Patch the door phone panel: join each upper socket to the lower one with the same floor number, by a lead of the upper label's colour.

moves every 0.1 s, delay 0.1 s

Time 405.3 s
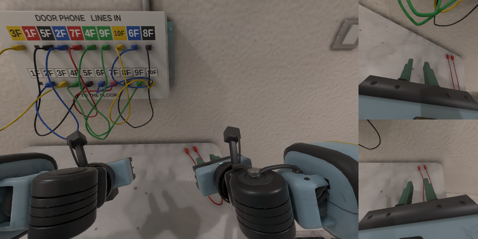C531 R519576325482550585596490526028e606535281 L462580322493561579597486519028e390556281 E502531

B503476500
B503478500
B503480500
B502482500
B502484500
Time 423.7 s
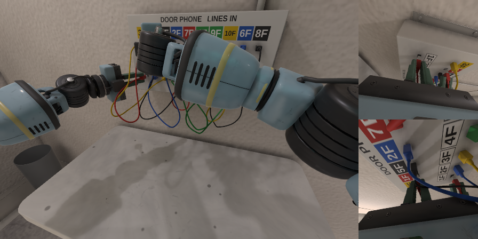C531 R479509383479499598500600501012e554526289 L470538387575501566501400500012e392547283 E502531

R503500505 L502501505
R502500503
R501499502501500500500
L500500501
hold
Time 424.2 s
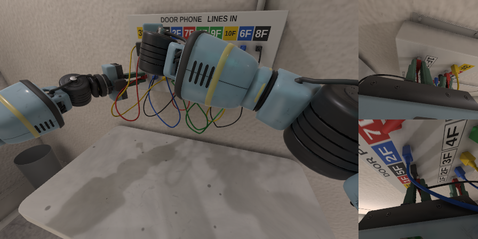C531 R479509385479499598500600501012e553527289 L471538389575501566501400500012e394548285 E502531

hold
R501499503 L502500508
R502499504 L504500514
R502499506 L505500514
R503500507 L504500512
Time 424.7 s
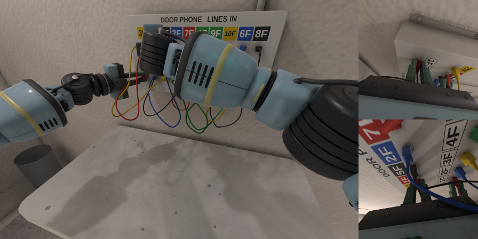C531 R479509385479499598500600501012e553527290 L472538391576501565501400500012e397548286 E502531

R503500510 L503500512
R504500513
R505500514 L502500508
R505500516 L501500504
R505500513 L501500503
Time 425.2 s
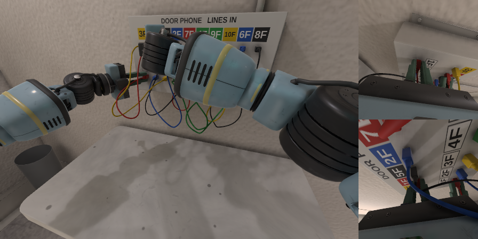C531 R480509388478500598500600500012e552527290 L472538392576501565501400501012e398548288 E502531

hold
R504500509
R503500505 L501500504
hold
R502500504
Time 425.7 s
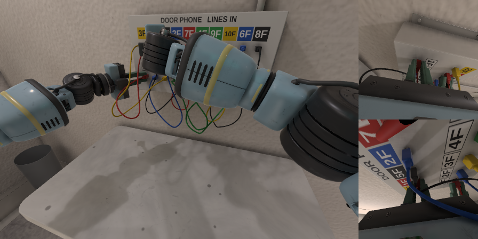C531 R479509388478499598500600501012e552527290 L472538391575501566501400500012e397548287 E502531

hold
hold
hold
hold
R501500500 L500500501
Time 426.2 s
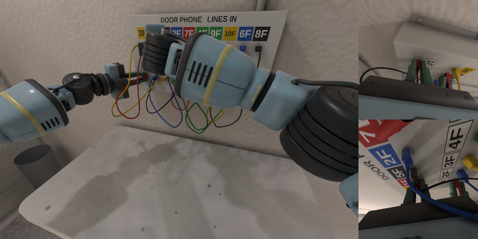C531 R479509388478499598500600501012e552527290 L472538391576501565501400500012e397548287 E502531

R500500497 L499500498
R500500496 L499500497
hold
hold
R500499497499500500516 L499500498500500501516
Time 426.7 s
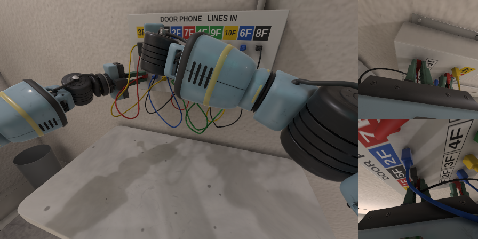C531 R479509387479498598500600502012e552527289 L472538390575501566501400500012e396548285 E502531

hold
hold
hold
hold
R501501499501500500500 L499500500
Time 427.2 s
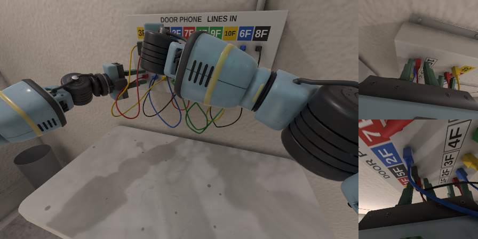C531 R479509386479499598500600501028e552527289 L471538390575501566502400500028e395547285 E502531

R501500496 L496500497500500499500
R504500483e518495500 L486500488
R507500471 L478500480
R505500477 L483498485
R502500492 L494499494
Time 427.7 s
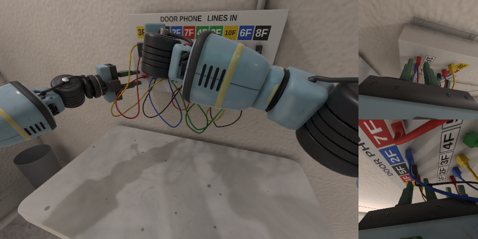C531 R481509379478498598500600502028e559526289 L466538386575501566501400500028e389548281 E502531

hold
L500501501
hold
hold
R499500500
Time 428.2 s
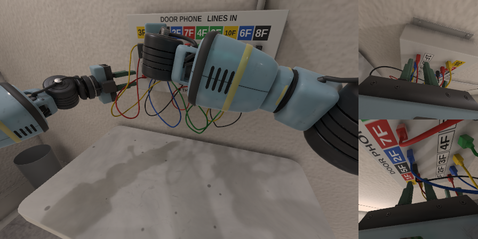C531 R482509377478498598500600502028e561526290 L464537384575501566501400500028e387548280 E502531

R499500500
hold
hold
hold
hold
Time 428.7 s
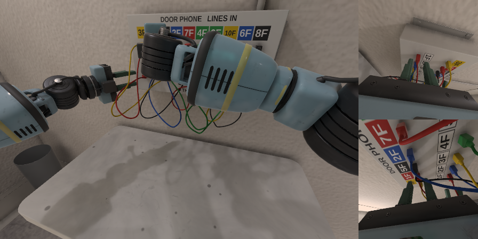C531 R481509377478498598500600502028e561526290 L464537384575501566501400500028e387548280 E502531

hold
hold
hold
hold
hold
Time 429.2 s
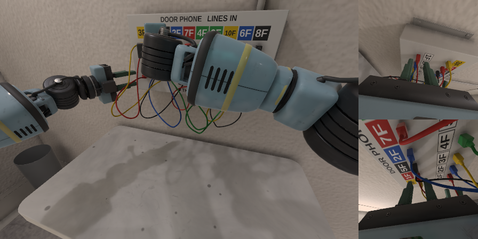C531 R481509377478498598500600502028e561526290 L464537384575501566501400500028e387548280 E502531

hold
hold
hold
hold
hold
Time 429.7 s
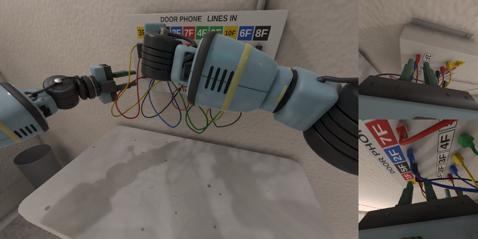C531 R481509377478498598500600502028e561526290 L464537384575501566501400500028e387548280 E502531

hold
R500487497 L492500496
R500473493 L483500490
R500460487 L475500485
R500454483 L471501483
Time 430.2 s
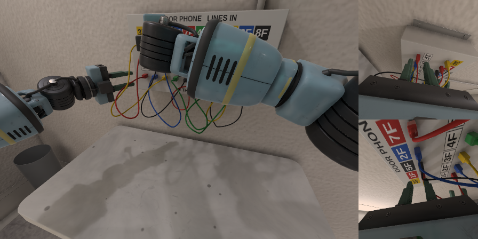C531 R481503376479498598499600502028e560523289 L460538382575501566501400500028e384548277 E502531

R500458479498501497500e497469488 L469502483
R500466477496503493500e493469487 L467503483
R503480481494505490500e492475488 L467503483
R506494489492507487500 L468504483500501502500
R510501494491507486500 L471507482501502505500
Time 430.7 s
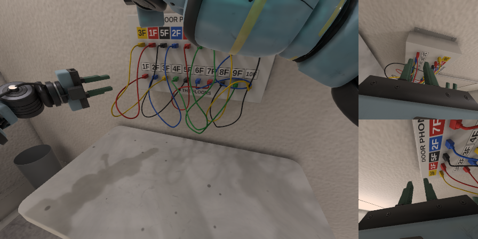C531 R482484366482504598506600498028e558509283 L445538374575501566501400500028e373551266 E502531

R512503495491506486500 L473510479502503507500
R515504495491504485500 L476512477502503509500
R518505494491502484500 L478513477502504511500
R522506493491500484500 L481513478502504512500
R523507492492499485500 L483513479502504511500
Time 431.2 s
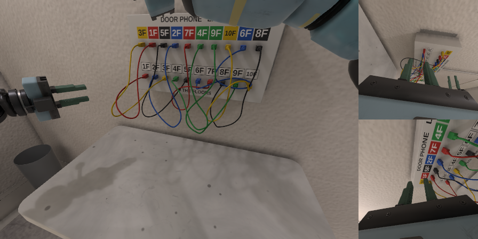C531 R488485363496523597532592480028e556502279 L430543363577508563513401497028e365551254 E502531

R525507491492497485500e519502502 L484513479503505511500
R527507491492496484500e522503502 L485513479503505512500
R528508492493496484500 L486513480503505512500
R527506490494495484500 L487512480503505511500
R527507490494495483500e523502499 L487513481503505511500
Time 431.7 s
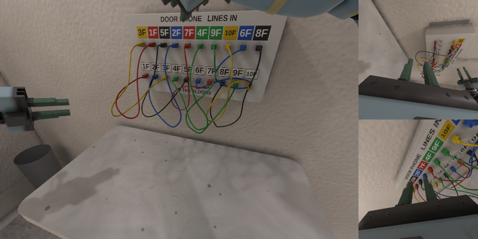C531 R503489357501538592561573469028e567502279 L420551350579523557535407489028e360549244 E502531

R527507490495495483500e521505501 L487512481503505511500
R527507490495495483500e521503499 L487513481503505511500
R526506490496495484500 L489512482504504511500
R522504491497496486500 L491510484503504509500
R517504493497497489500 L493508488502504507500
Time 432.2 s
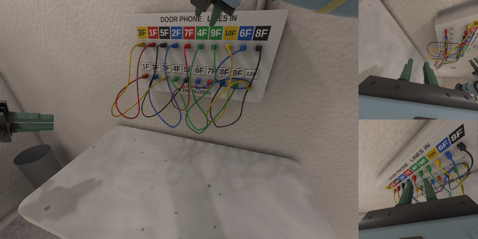C531 R518493352506545589584547471028e579503278 L413558340578536552552417479028e357548235 E502531

R511503496498498493500 L495506492502503505500
R507502498499499496500 L496504495501501503500
L498502498
L499501499500500501500
L500500500
